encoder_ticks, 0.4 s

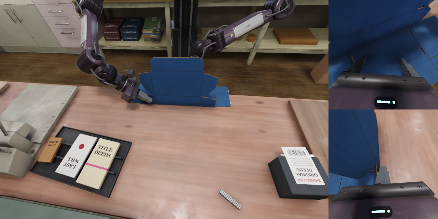R joints 15 49 -30 79 -65 10 7, 441 -219 847, 11 71 -69, 99 -16 0, 0. L joints 22 31 -81 102 0 -48 48, 370 -51 818, 46 -39 -80, -64 -77 0, 99. Torso joints 831. Base. Camera 908 -125 1390, -60 -4 -80, 3 100 -7
2215,2610,1704,2951,1312,2159,2128,0,2303,2399,1122,3214,2049,1497,2597,99,831,0,0,2048

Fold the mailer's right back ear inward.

2274,2601,1663,2856,1292,2143,2080,0,2299,2394,1128,3196,2033,1508,2606,100,830,0,0,2048
